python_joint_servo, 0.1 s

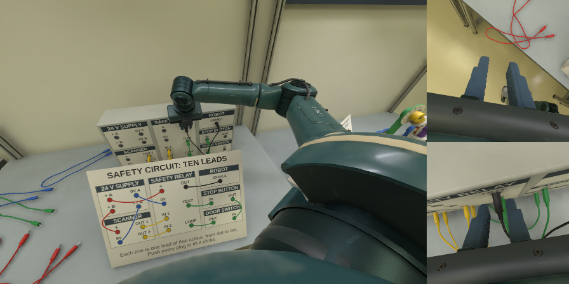R joints 84 55 -83 101 59 -84 73, 556 -310 232, 44 -21 -87, -44 -90 0, 22. L joints 72 110 -46 131 101 -81 26, 325 417 367, 46 1 -89, 1 -100 0, 25. Torso joints 494. Base. Head -41 40. Camera 94 -56 581, 58 -50 -64, -65 -76 0
right.servo_j([1.470, 0.952, -1.455, 1.770, 1.036, -1.466, 1.281])
right.gripper.move(0.022)
left.servo_j([1.255, 1.928, -0.795, 2.282, 1.766, -1.419, 0.451])
left.gripper.move(0.025)
torso.move(0.494)
base.move(0.000, 0.000, 0.000)
head.move(-0.712, 0.699)

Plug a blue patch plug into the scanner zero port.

right.servo_j([1.525, 1.000, -1.447, 1.868, 1.095, -1.513, 1.278])
left.servo_j([1.255, 1.932, -0.800, 2.285, 1.764, -1.414, 0.451])
torso.move(0.495)
